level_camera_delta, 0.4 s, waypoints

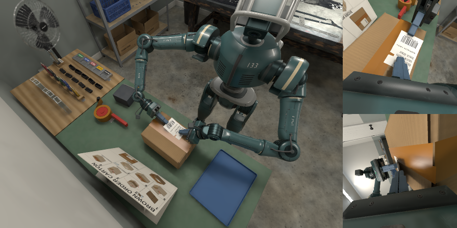R -55 822 454, 73 34 -60, -26 94 22, 0. L 29 830 394, -70 64 31, 40 -1 92, 0. Base. Camera 1830, -3 85 52, 100 3 0

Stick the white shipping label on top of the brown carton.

R501500499500500500499 L500503500499500499500 B500500500
